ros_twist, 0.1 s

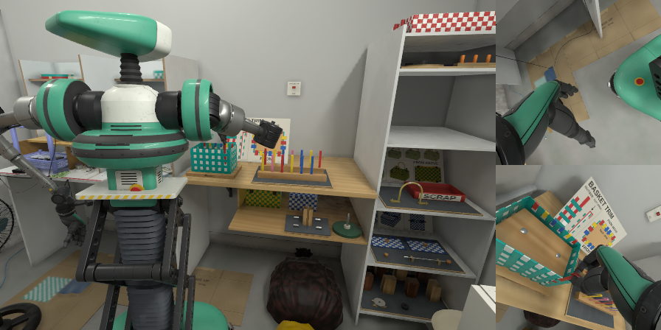R 506 -249 998, 1 -20 -98, 95 -29 7, 0, tips 15 39 124, 16 56 125, 6 45 63, -10 43 56, -22 42 51. L 146 365 639, -50 1 -87, -87 0 50, 96, tips 15 12 123, 21 -106 124, 4 -106 125, -13 -107 122, -28 -104 102. Base. Camera -808 -331 1281, 95 -3 -30, -3 -100 0

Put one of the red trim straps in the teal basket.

right_twist: {linear: {x: 0.002, y: 0.001, z: -0.102}, angular: {x: 0.00, y: 0.00, z: 0.00}}
right_gripper: {position: 0.000}
right_thumb: {thumb_x: 0.000, thumb_y: 0.000, thumb_z: 0.000}
right_index: {index_x: 0.000, index_y: 0.000, index_z: 0.000}
right_middle: {middle_x: 0.000, middle_y: 0.000, middle_z: 0.000}
right_ring: {ring_x: 0.000, ring_y: 0.000, ring_z: 0.000}
right_little: {little_x: 0.000, little_y: 0.000, little_z: 0.000}
left_twist: {linear: {x: 0.000, y: 0.000, z: 0.000}, angular: {x: 0.00, y: 0.00, z: 0.00}}
left_gripper: {position: 0.096}
left_thumb: {thumb_x: 0.000, thumb_y: 0.000, thumb_z: 0.000}
left_index: {index_x: 0.000, index_y: 0.000, index_z: 0.000}
left_middle: {middle_x: 0.000, middle_y: 0.000, middle_z: 0.000}
left_ring: {ring_x: 0.000, ring_y: 0.000, ring_z: 0.000}
left_little: {little_x: 0.000, little_y: 0.000, little_z: 0.000}
cmd_vel: {linear: {x: 0.000, y: 0.000}, angular: {z: 0.00}}
